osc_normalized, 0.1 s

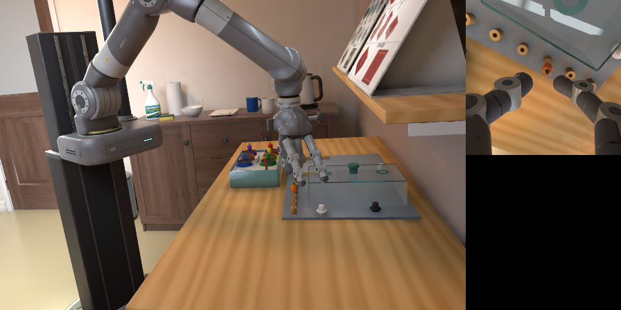R 609 255 98, -2 2 -100, 85 -53 -3, 23, tips 0 -25 176, 30 125 157, 0 22 178, -30 124 157. Base. Camera 1184 -564 422, -67 69 -26, 73 68 -9

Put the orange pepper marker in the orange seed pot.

[0.008, -0.001, -0.007, 0.000, 0.000, 0.000, 0.70, 0.000, 0.000, 0.000, 0.000, 0.000, 0.000, 0.000, 0.000, 0.000, 0.000, 0.000, 0.000, 0.000, 0.000, 0.000]
